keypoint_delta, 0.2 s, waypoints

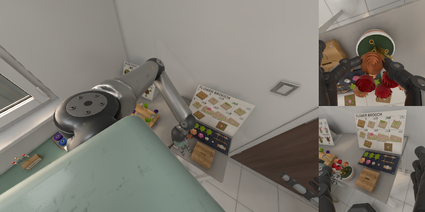R 472 424 22, -4 44 90, 97 25 -7, 126, tips 0 -75 145, 23 74 147, 0 74 147, -23 74 147. L 123 710 245, 13 98 16, -58 -6 81, 30, tips 0 25 144, 23 -78 145, 0 -22 146, -23 -87 142. Base. Head 49 52. Camera 866, 0 79 61, 100 0 0

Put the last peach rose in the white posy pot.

R500500500500500500500500500 L500502500509501488491500512t500490497i500500500m500514496r500497498 B500500500 E499499
